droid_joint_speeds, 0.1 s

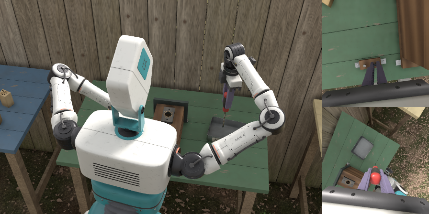R joints 128 51 -102 92 -65 107 -75, 440 -290 364, 0 0 -100, -88 -47 0, 29. L joints 101 35 -123 126 -98 63 98, 329 139 41, 0 0 -100, 13 -99 0, 10. Torso joints 332. Base. Camera -804 -384 1489, 69 21 -69, 30 -95 0

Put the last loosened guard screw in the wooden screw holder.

[0.00, 0.00, 0.00, 0.00, 0.00, 0.00, 0.00, 1.00, -0.04, -0.01, -0.02, -0.02, -0.05, -0.02, 0.02, 1.00, 0.000, 0.000, 0.000, 0.00]
